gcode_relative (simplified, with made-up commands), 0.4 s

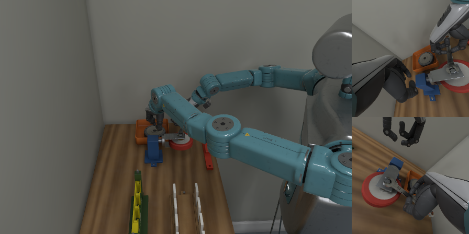R 569 -218 981, -3 11 -99, 99 10 -2, 2, tips 17 35 106, 18 59 108, 7 44 67. L 640 -87 1047, 0 0 -100, -75 66 0, 4, tips 17 -33 106, 18 -61 108, 6 -43 74. Base. Camera 245 847 1745, 27 -80 -54, -95 -32 0

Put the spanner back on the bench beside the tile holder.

T1 G91 G1 X-1.1 Y-0.2 Z0.6 A0.1 B-0.1 C-1.5 S0.0
T1 M100 (thumb) 1.1 1.0 -1.0
T1 M100 (index) -0.1 0.8 1.5
T2 G91 G1 X0.0 Y0.0 Z0.0 A0.0 B0.0 C0.0 S4.0
